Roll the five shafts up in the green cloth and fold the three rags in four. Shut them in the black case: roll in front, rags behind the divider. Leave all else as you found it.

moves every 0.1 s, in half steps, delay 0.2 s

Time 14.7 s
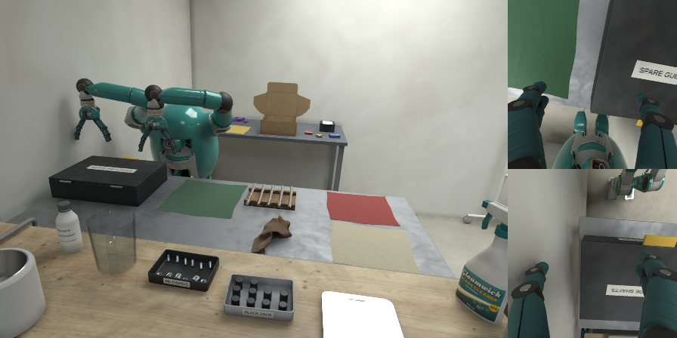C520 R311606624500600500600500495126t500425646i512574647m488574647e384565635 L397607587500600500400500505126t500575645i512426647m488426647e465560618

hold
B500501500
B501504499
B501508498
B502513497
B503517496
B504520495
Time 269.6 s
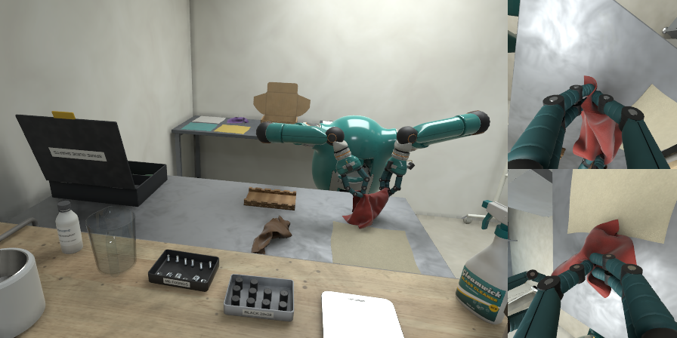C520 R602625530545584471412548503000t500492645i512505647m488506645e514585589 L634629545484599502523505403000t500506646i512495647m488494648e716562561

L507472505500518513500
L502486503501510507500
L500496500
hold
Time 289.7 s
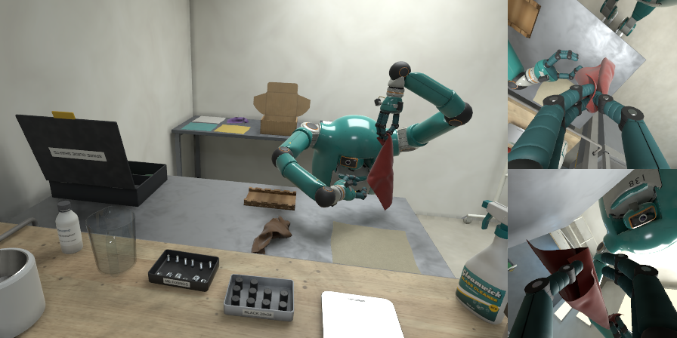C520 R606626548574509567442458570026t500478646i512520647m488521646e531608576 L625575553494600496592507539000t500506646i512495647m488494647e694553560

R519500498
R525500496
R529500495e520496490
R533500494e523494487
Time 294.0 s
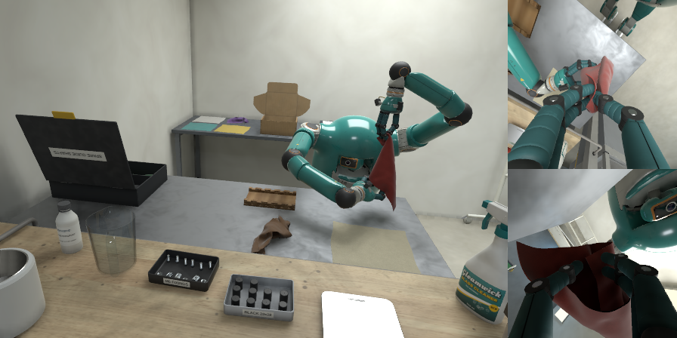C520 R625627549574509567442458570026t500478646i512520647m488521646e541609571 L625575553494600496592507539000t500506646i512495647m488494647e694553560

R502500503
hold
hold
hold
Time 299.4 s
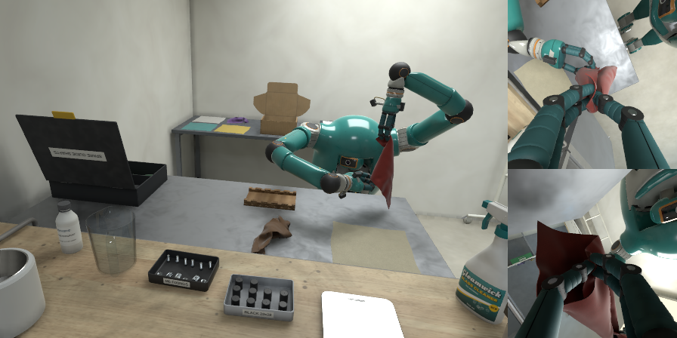C520 R617622551585518550458466584000t500494646i512505648m488506647e522602581 L625576552494600496562507578000t500506646i512495647m488494647e695550562

R480488500491514502500 L500502500501464502500
R481488502491514502500 L500500500501466502500
R481488502492514503500 L500500500504468502500
R484488502491512505500 L500500500504468502500
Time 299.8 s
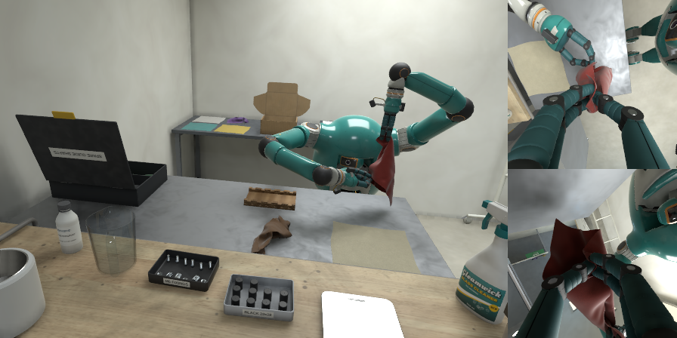C520 R613619551589522539468471590000t500494646i512505648m488506647e515599586 L625576552494600495538507592000t500506646i512495647m488495647e696549563

R485488504491512505500 L500502500501470502500
R484490505492512503500 L500502500501470502500
R484490505492512503500 L502500499501468502500e505490509
R485488504491514505500 L502500499501468502500
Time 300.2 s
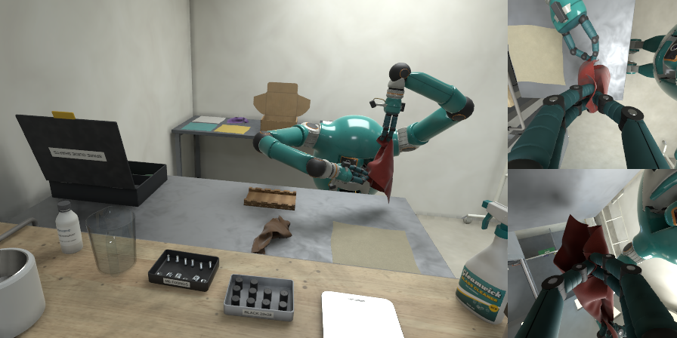C520 R610617551592527529478476594000t500495646i512505648m488506647e510595592 L625576553494600496516505599000t500506646i512495647m488495647e697548564

R487488505491514505500 L502500499501468502500
R485488507491514505500e477476533 L502500499502466503500
R485488507491514505500e479470532 L500500497502466503500
R485488507491514505500e482476532 L503500498501466502500
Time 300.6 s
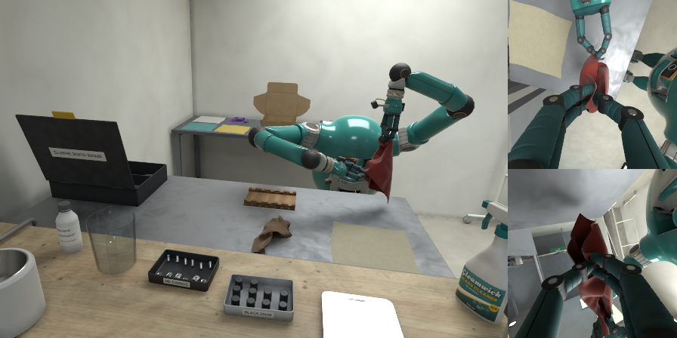C520 R607615552593532517488482598000t500495646i512505648m488506647e504591599 L625576552494600496491504600000t500506646i512495647m488495647e698546565

R485490507492514506500 L503500498501466502500
R487488505491512507500 L502500496502466503500
R487488505491512507500 L502502496502466503500
R487488505492512506500 L503500498501466502500
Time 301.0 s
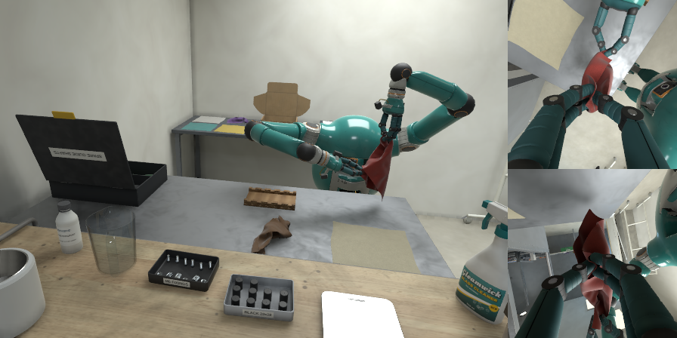C520 R604612553593537505499488599000t500495646i512505648m488506647e501586606 L625576552493600495466502594000t500506646i512495647m488495647e698545566

R487488505492514506500 L503500498501466502500
R488488504492512506500 L502500496502468503500e506490511
R488488504492510506500 L502502496502468503500
R488488504493510508500 L503500495501468502500
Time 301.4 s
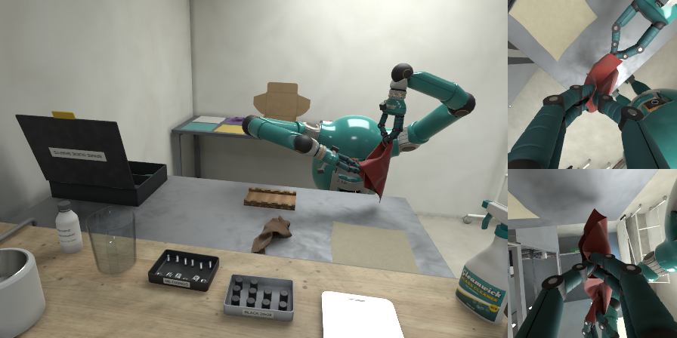C520 R601610554591541494509494599000t500495646i512505648m488506647e498582613 L626577551493600495444500583000t500506646i512495647m488495647e699544568

R490486503496510508500 L503500495501470502500
R490488503496508508500 L502500496502472503500
R491488502496508508500 L503502498502474503500
R494492502 L502502499501482502500
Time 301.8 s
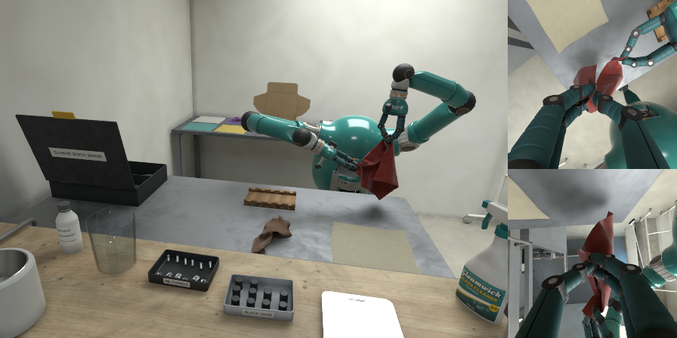C520 R598607554588546487516499599000t500495646i512505648m488506647e497579617 L627577550492600495427498568000t500506646i512495647m488495647e700543569

hold
hold
hold
hold
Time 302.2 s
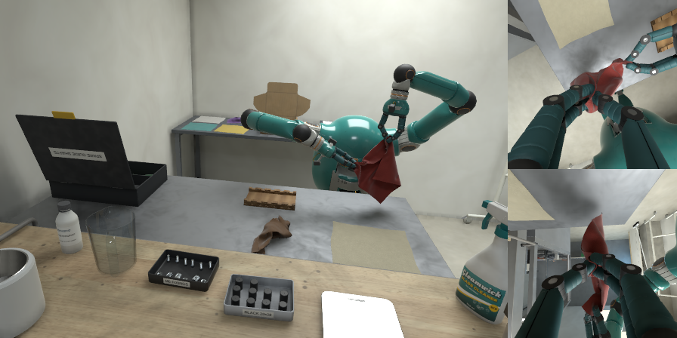C520 R598606555587547484518500598000t500495646i512505648m488506647e497578619 L627577550492600495421497562000t500506646i512495647m488495647e701543569

R497494500499502506500 L503500498500488500500
R493490501499504508500 L503500495501476502500
R492486499499504511500 L503500495502470503500
R490486497500502513500 L503502495504468505500
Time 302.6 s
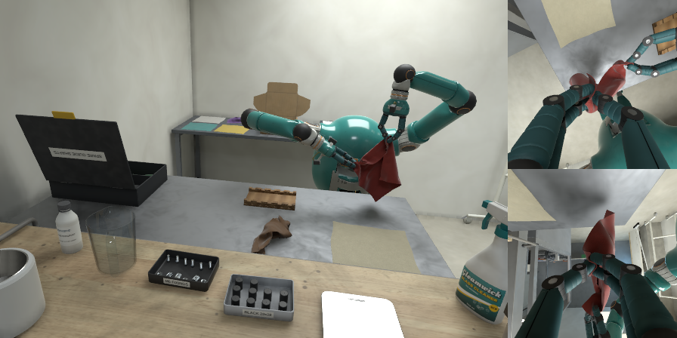C520 R597605555585550483519501598000t500495646i512505648m488506647e497577619 L627577549492600494416496555000t500506646i512495647m488495647e701543569

R492486496501502512500 L504502492504468505500
R492486496503500513500 L504502492502466503500e506508495
R491486495503500513500 L504502492502466503500
R491484495503500513500 L504502492502466503500
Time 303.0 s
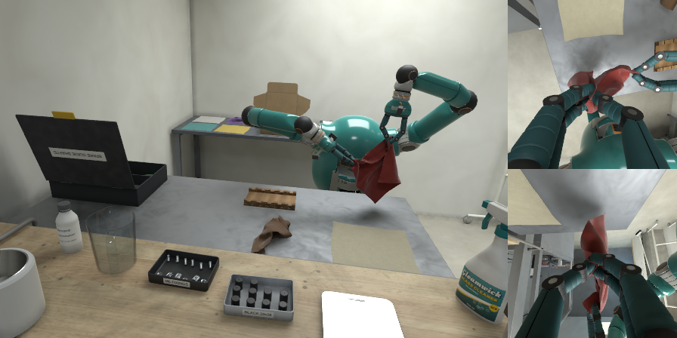C520 R595602554580558482520502598000t500495646i512505648m488506647e498574619 L628577548491599494406493533000t500506646i512495647m488495647e702543569

R492486493504498515500 L504502492504466505500
R494484492504498515500 L504502492504466505500
R493486491504498515500 L505502491504466502500
R493484491504500515500 L505502491504468502500
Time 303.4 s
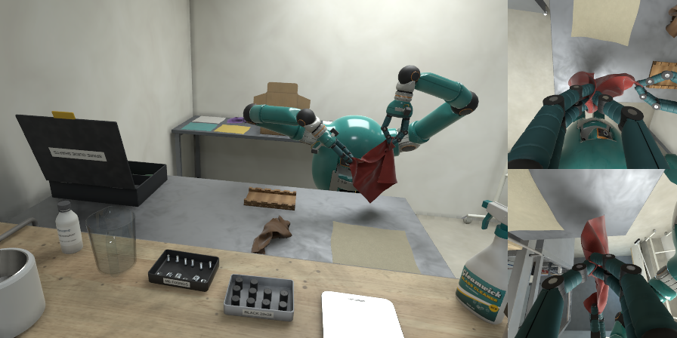C520 R593599552573566485519502598000t500495646i512505648m488506647e500570616 L629578546489599494401489507000t500505646i512495647m488495647e703544569

R493484491504498515500 L503502490502468503500e504510492
R493484491504498515500 L504502489504466505500
R495486491504498515500 L504504489505468503500
R495486491504500515500 L505502491504468502500
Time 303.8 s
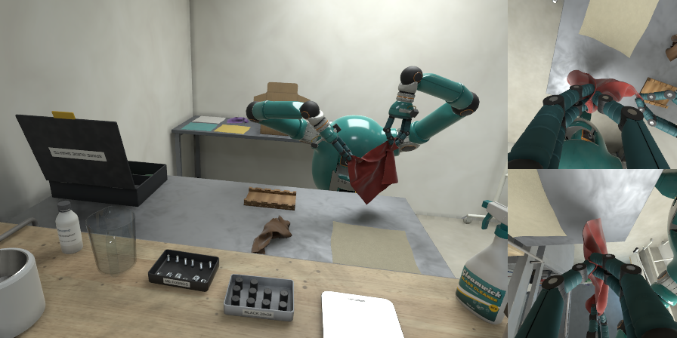C520 R591596551566574487518501598000t500495646i512505648m488506647e504567612 L630578544488599494402488483000t500505646i512495647m488495647e704545568

R494484492504500515500 L504502492503470500500
R494484492502500516500 L503502490504470502500
R497486490502500516500 L501502489506470501500
R497486490502500516500 L504502489506470501500
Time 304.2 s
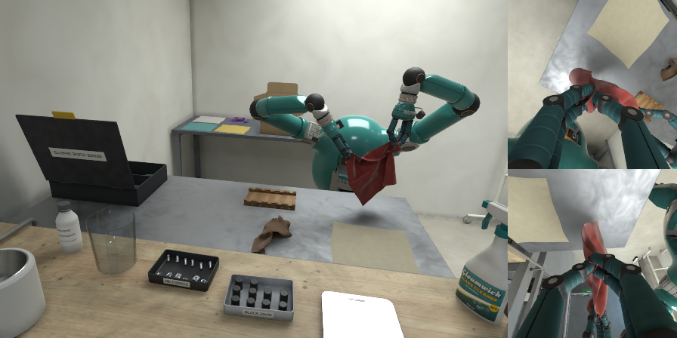C520 R589593549557581490517500598000t500495646i512505648m488506647e508563609 L630579542488599495409487460000t500505646i512495647m488495647e704545569

R496484488502500516500 L503502488506470501500
R496484488502500516500 L503502488506468501500
R497484487504500518500 L505504486506466501500
R497484487504500518500e534474481 L505504486506464501500e499494506
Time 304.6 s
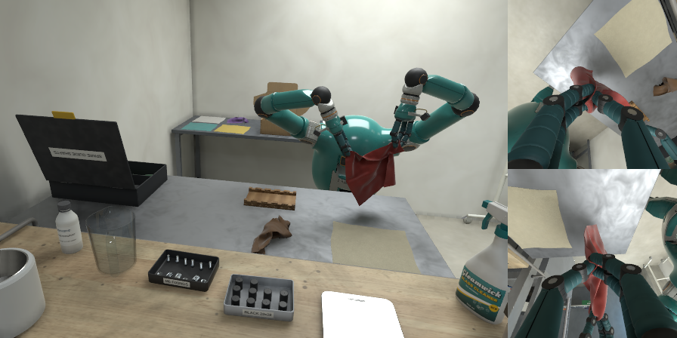C520 R588590546547588491517500599000t500495646i512505648m488506647e513559604 L631579539489599497421489440000t500505646i512495647m488495647e703545568

R499484486502500519500e535474483 L503504485507462502500
R496484485502500519500e535476483 L502502486507462502500
R496484485504500518500 L503504485507464502500
R498484484504500518500i500492497 L503504485507464502500
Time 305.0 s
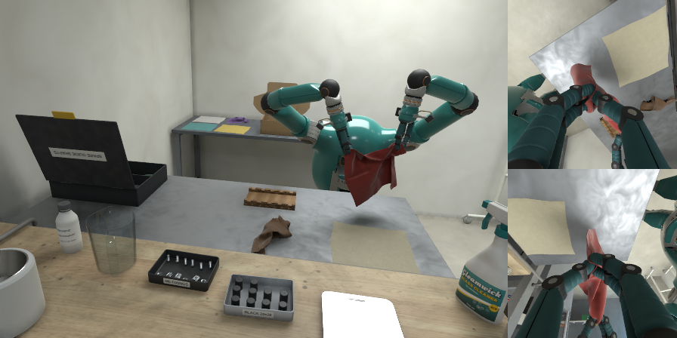C520 R587586543535593494517500599000t500495646i512505647m488506647e520554600 L632580536489599498440492420000t500505646i512495647m488496647e703544569

R499486486504500518500 L505504486508466501500
R499486488501500517500 L503502488507466502500e497512490
R497488490501500514500 L501502489507470502500e499514488
R497488490503500513500 L501502489506472501500
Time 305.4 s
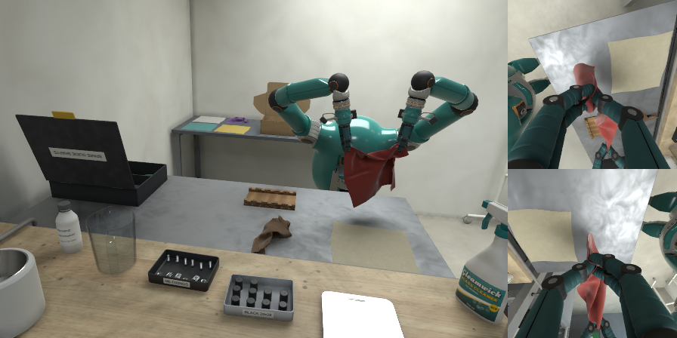C520 R587583540523597496517500599000t500495646i512505647m488506647e528551597 L632581533488599501463496407000t500505646i512495647m488496647e702545568

R499488488501500512500 L501502492506476501500
R498492491500500510500 L502502493504480502500
R499496496501500507500 L503502495501488502500
L500500497500496500500
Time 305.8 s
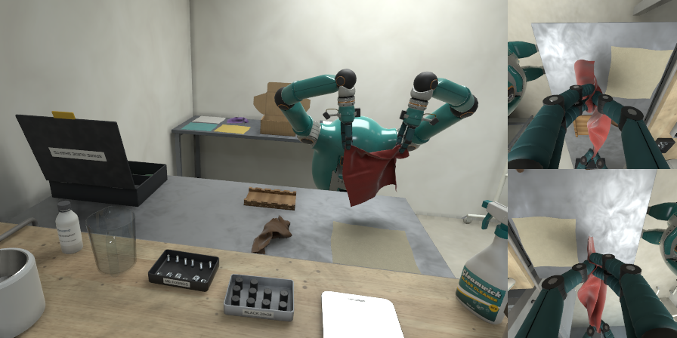C520 R586581538515599497517500599000t500495646i512505647m488506647e533549594 L633581531486599503481500402000t500505646i512495647m488496647e702546567

hold
hold
hold
hold
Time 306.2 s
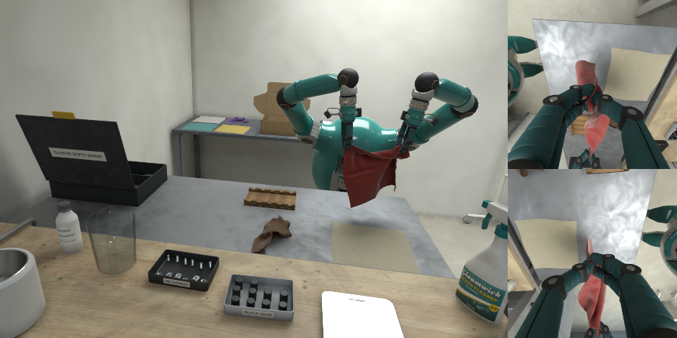C520 R586581538513599497517500599000t500495646i512505647m488506647e534548594 L633581531486599502483500401000t500505646i512495647m488496647e702546567

hold
hold
hold
hold
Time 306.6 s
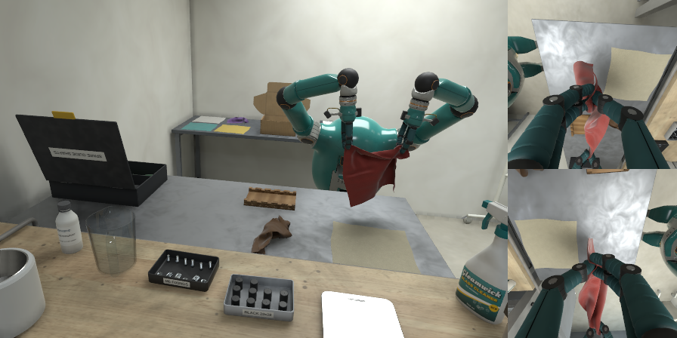C520 R586581538513599497517500599000t500495646i512505647m488506647e534548594 L633581531486599502483500402000t500505646i512495647m488496647e702546567

hold
hold
hold
hold
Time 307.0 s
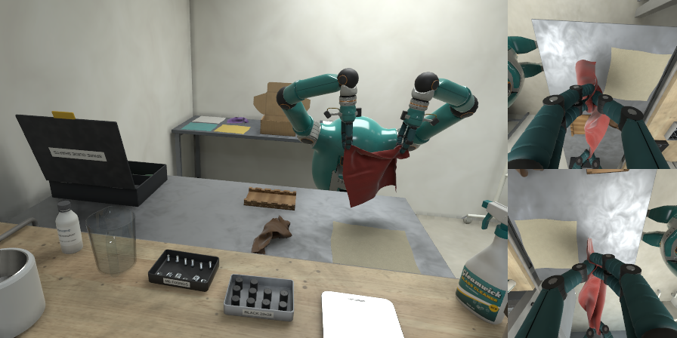C520 R586581538513599497517500599000t500495646i512505647m488506647e534548594 L633581531486599502483500402000t500505646i512495647m488496647e702546567

hold
hold
hold
hold
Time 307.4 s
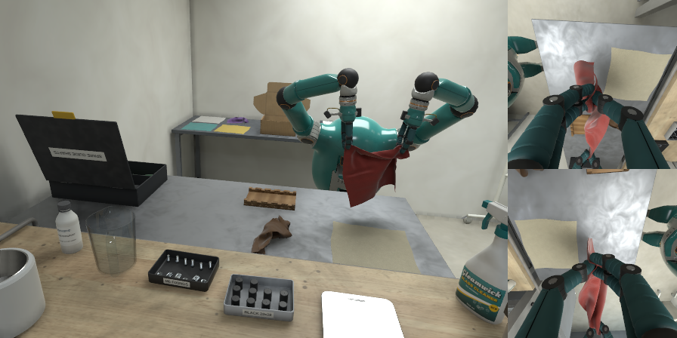C520 R586581538513599497517500599000t500495646i512505647m488506647e534548594 L633581531486599502483500402000t500505646i512495647m488496647e702546567

hold
hold
hold
hold
hold
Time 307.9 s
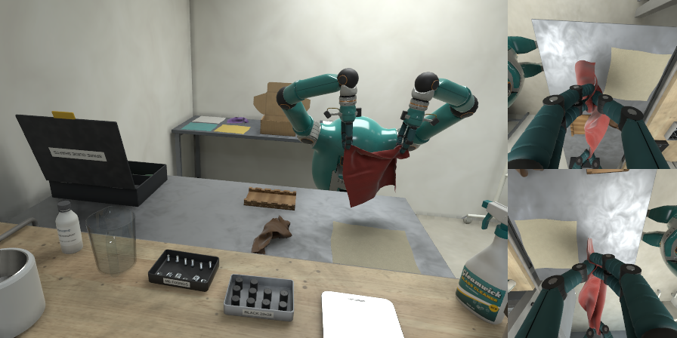C520 R586581538513599497517500599000t500495646i512505647m488506647e534548594 L633581531486599502483500402000t500505646i512495647m488496647e702546567

hold
hold
hold
hold
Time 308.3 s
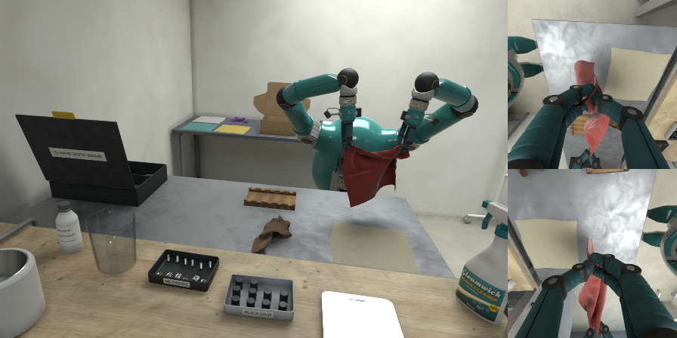C520 R586581538513599497517500599000t500495646i512505647m488506647e534548594 L633581531486599502483500402000t500505646i512495647m488496647e702546567

R496500501 L504500499
R493500501 L507500499
R491500502 L510500500
R490500503 L512500499
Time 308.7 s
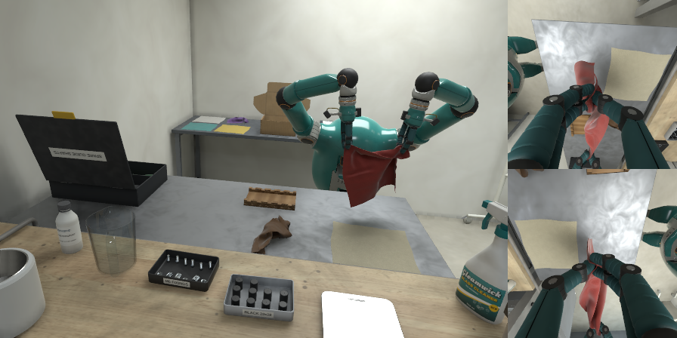C520 R585581538513599497517500599000t500495646i512505647m488506647e533548594 L634581531486599502483500402000t500505646i512495647m488496647e703546567

R490500503 L510500497
R491500502 L509500498
hold
hold
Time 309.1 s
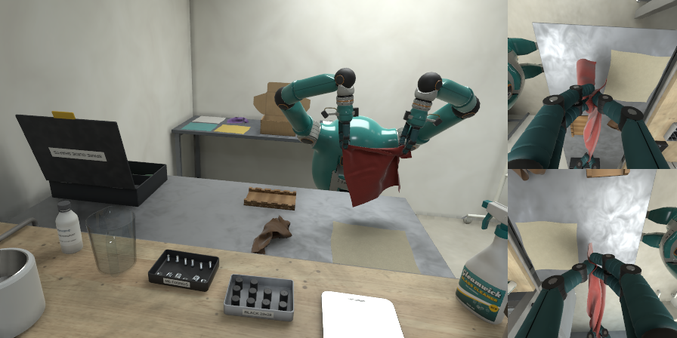C520 R583581539513599497517500599000t500495646i512505647m488506647e532549595 L636581530486599502483500402000t500505646i512495647m488496647e704546567

hold
hold
hold
hold
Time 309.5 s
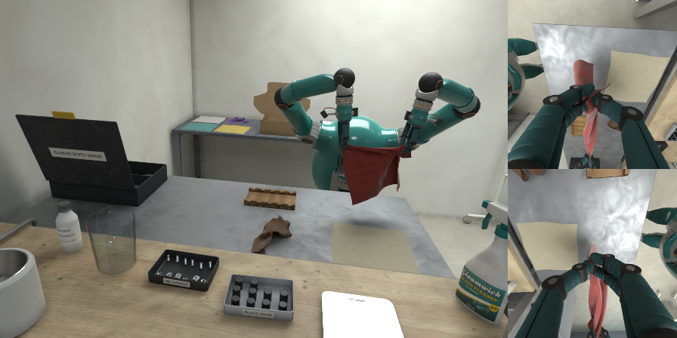C520 R583581539513599497517500599000t500495646i512505647m488506647e532549595 L636581530486599502483500402000t500505646i512495647m488496647e704546567

hold
hold
hold
hold
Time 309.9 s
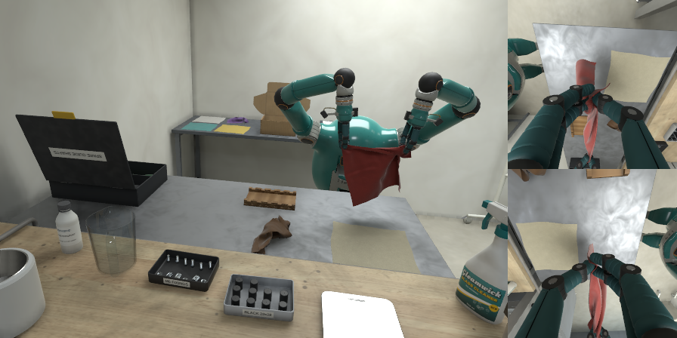C520 R583581539513599497517500599000t500495646i512505648m488506647e532549595 L636581530486599502483500402000t500505646i512495647m488496647e704546567

hold
hold
hold
hold
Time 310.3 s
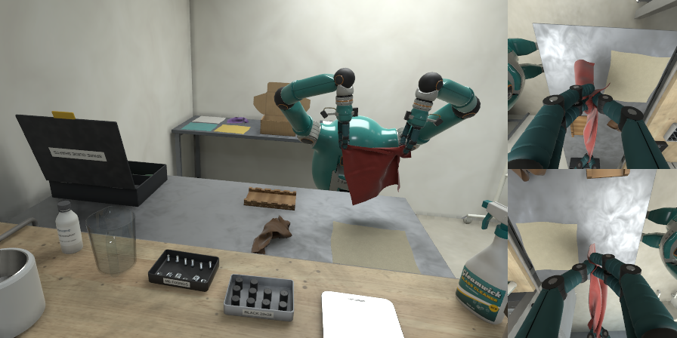C520 R583581539513599497517500599000t500495646i512505648m488506647e532549595 L636581530486599502483500402000t500505646i512495647m488496647e704546567

hold
L500500500498508501500
L500500500497518502500
L500500500497526502500
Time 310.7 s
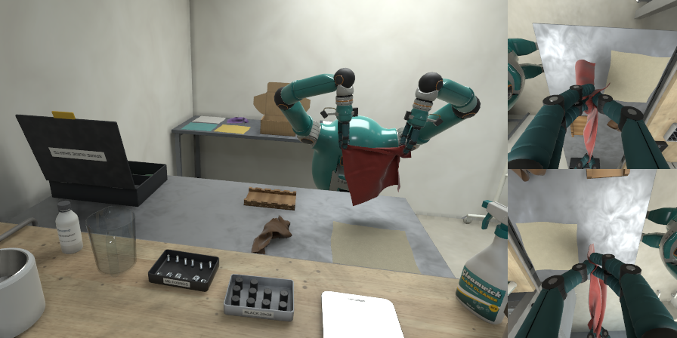C520 R583581539513599497517500599000t500495646i512505648m488506647e532549595 L636581530486599502482500402000t500505646i512495647m488496647e704546567

L497502500497530502500
L497502500494532502500
L498500501494534502500
L498500501495536504500
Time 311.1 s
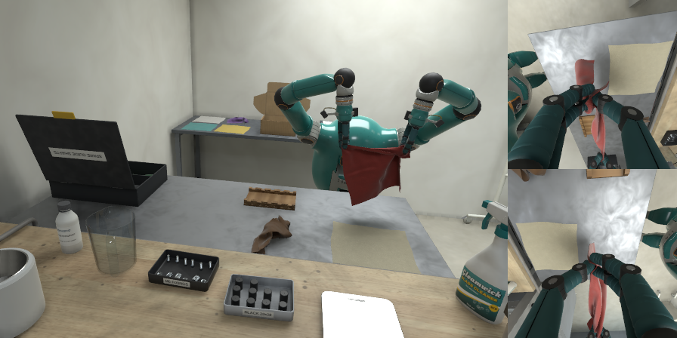C520 R583581539513599497517500599000t500495646i512505648m488506647e532549595 L635582530485599502460496408000t500505646i512495647m488496647e705548566

L498502501495536504500
L499502498494536505500
L499500498494538505500e504502499
L498500501494538505500
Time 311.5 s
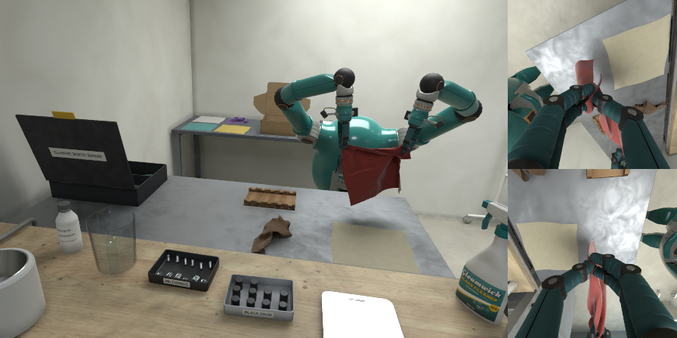C520 R583581539513599497517500599000t500495646i512505648m488506647e532549595 L635582530482598503437491423000t500505646i512495647m488495647e706550565

L498500501494536505500
L500502500494534505500
L499502498494534505500
L497502500494534505500
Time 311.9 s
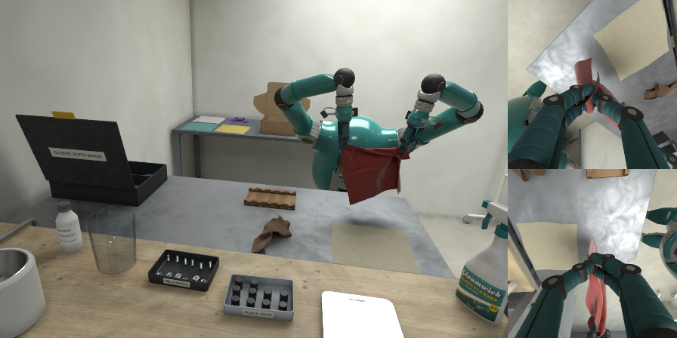C520 R583581539513599497517500599000t500495646i512505648m488506647e532549595 L635582531480598503421486440000t500505646i512495647m488495647e707551565

L500502500494532505500
L500500500495530507500
L500502500493530508500
L500500500493530508500
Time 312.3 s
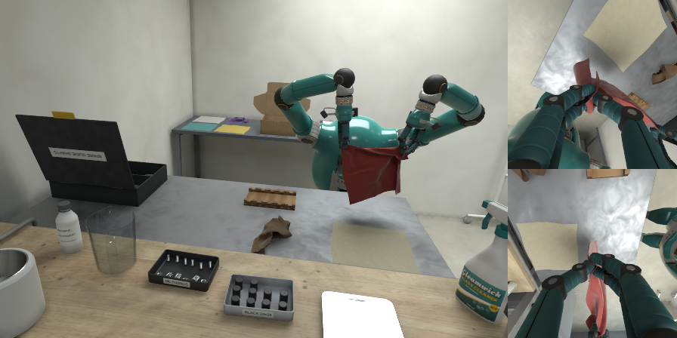C520 R583581539513599497517500599000t500495646i512505648m488506647e532549595 L634582530476597504409479465000t500505646i512495647m488495647e708553563

L503502500493530508500
L503502500492530509500
L500502500491532507500
L500502500491532507500
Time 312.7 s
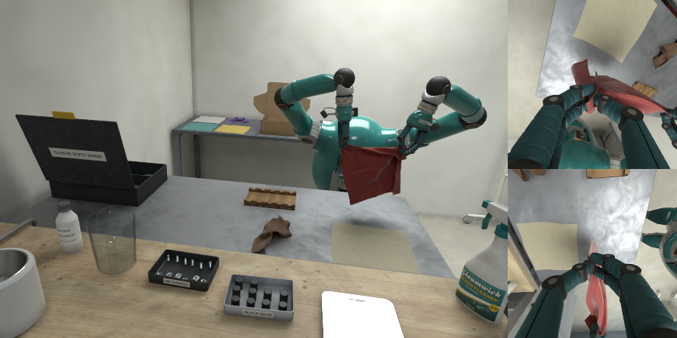C520 R583581539513599497517500599000t500495646i512505648m488506647e532549595 L635583530471596505405472487000t500505646i512495647m488495647e711556563

L500502500490532510500e514508502
L502502499490532510500
L503502500490532510500
L500502500490532510500
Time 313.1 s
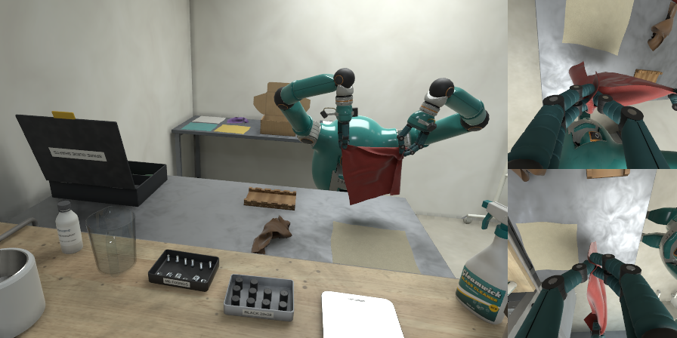C520 R583581539513599497517500599000t500495646i512505648m488506647e532549595 L635583530466594505407466513000t500505646i512495647m488495647e713558562

L500502500489532511500
L502504499487532510500
L503502500487530510500
L500502500489530509500
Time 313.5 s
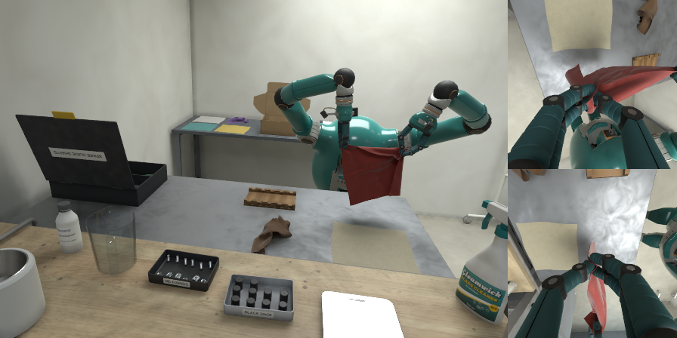C520 R583581539513599497517500599000t500495646i512505648m488506647e532549595 L634583530460592506416461537000t500505646i512495647m488495647e716561562

L500502500489528509500
L502504499487528510500
L503502500487526510500
L503504500489526509500
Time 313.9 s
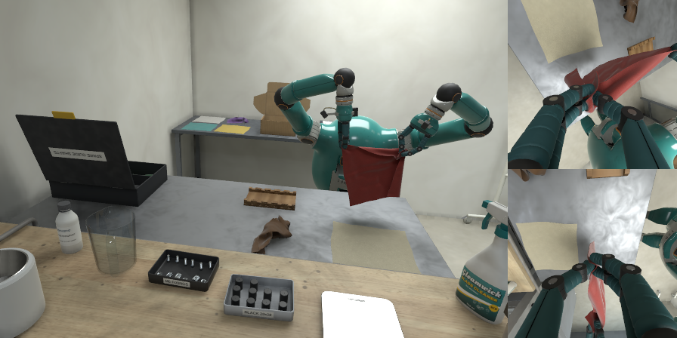C520 R583581539513599497517500599000t500495646i512505648m488506647e532549595 L634584530455589507429460558000t500505646i512495647m488495647e719564561

L502502499489526511500e512508503
L502502499487526513500
L503502500486526511500
L503504500484528512500
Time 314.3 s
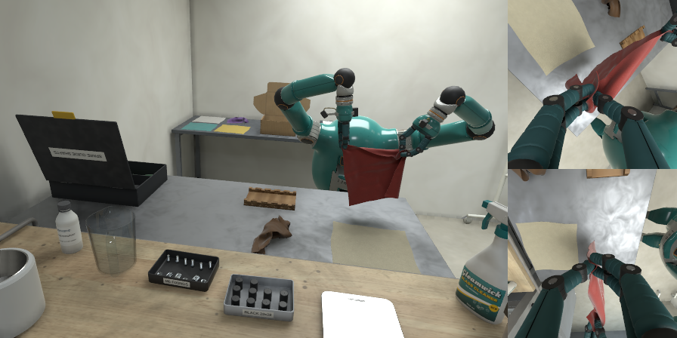C520 R583581539513599497517500599000t500495646i512505648m488506647e532549595 L635584530450586509445460574000t500505646i512495647m488495647e721567562

L504504499483528514500
L504502499484528515500
L504502499484528515500
L504504499482526516500
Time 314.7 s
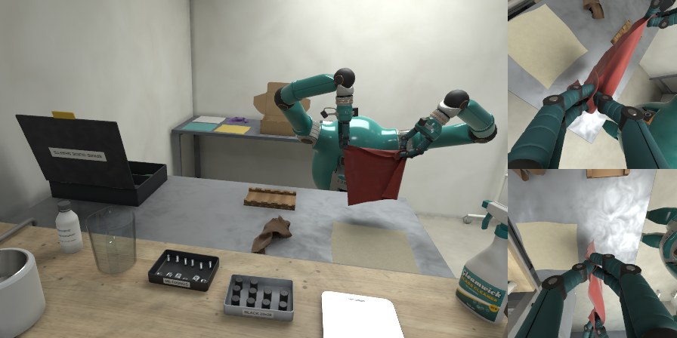C520 R583581539513599497517500599000t500495646i512505648m488506647e532549595 L635585530443582509465466587000t500505646i512495647m488495647e724570562

L506504501482526516500
L507504499482526516500
R497500500 L506504498482524516500
L508506497484522518500
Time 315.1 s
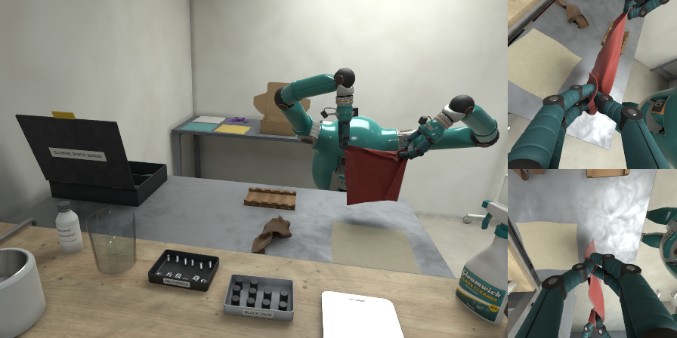C520 R583581539514599497517500599000t500495646i512505648m488507647e532549595 L635585531435575511487475596000t500505646i512495647m488495647e728575562

L509506498484522518500
R494500499 L512506499482520522500
R493500501 L514506499480520523500e533522520
R493500501 L516508498482518522500e529520518
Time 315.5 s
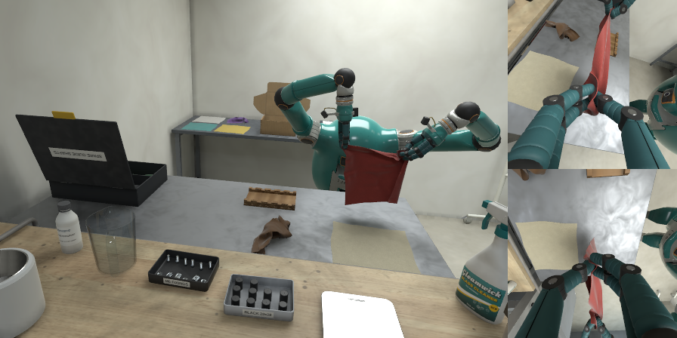C520 R583581539514599497517500599000t500495646i512505648m488507647e532549595 L636586530426566512506488599000t500505646i512495647m488496647e733580564

R493500501 L513506497485516520500e520516512
L509504498e511510507
hold
L504498499500500500500
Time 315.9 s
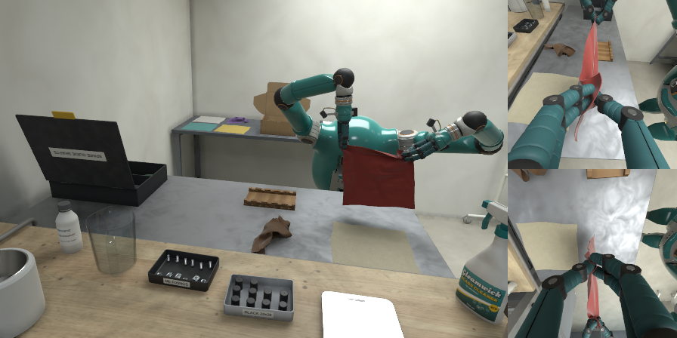C520 R582581539514599498517500599000t500495646i512505648m488507647e531549595 L638587530419557514517500599000t500505646i512496647m488495647e737583567

hold
hold
hold
hold
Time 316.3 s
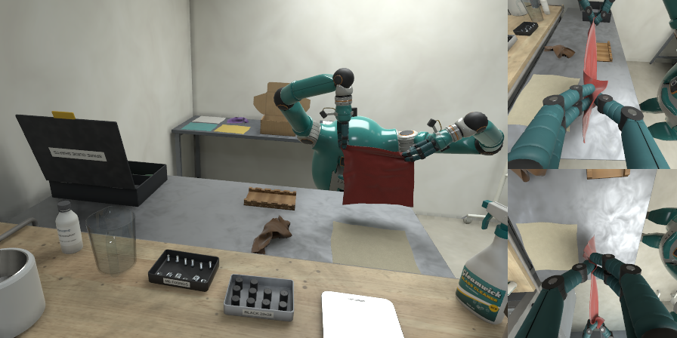C520 R582581539514599497517500599000t500495646i512505648m488507647e531549595 L638587530419557514517500598000t500505646i512496647m488495647e737583567

hold
hold
hold
hold
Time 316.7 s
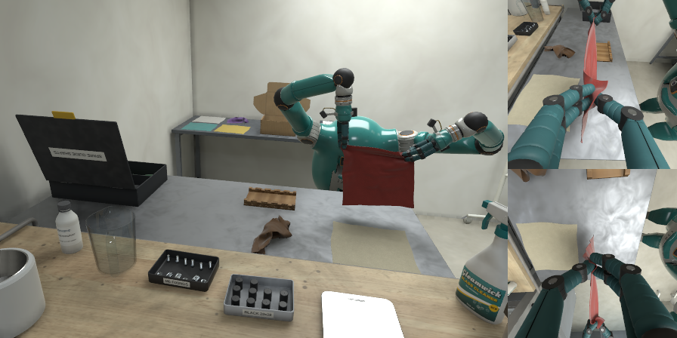C520 R582581539514599497517500599000t500495646i512505648m488507647e531549595 L638587530419557514517500598000t500505646i512496647m488495647e737583567

hold
hold
hold
hold
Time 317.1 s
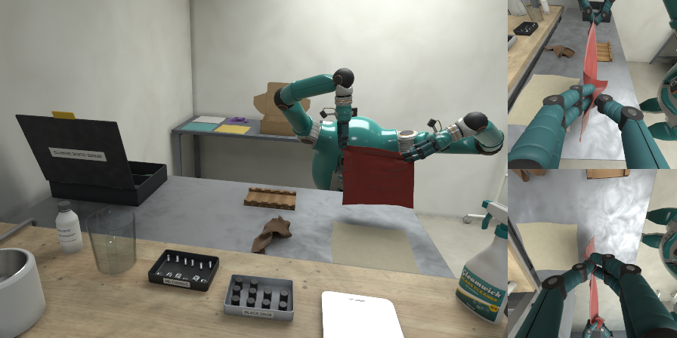C520 R582581539514599497517500599000t500495646i512505648m488507647e531549595 L638587530419557514517500598000t500505646i512496647m488495647e737583567

hold
hold
hold
hold
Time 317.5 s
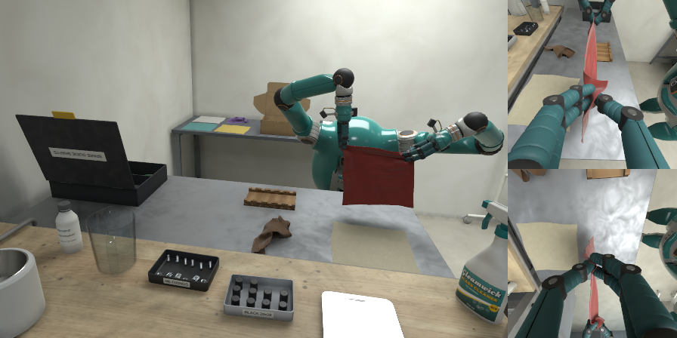C520 R582581539514599497517500599000t500495646i512505648m488507647e531549595 L638587530419557514517500598000t500505646i512496647m488495647e737583567

hold
hold
hold
hold
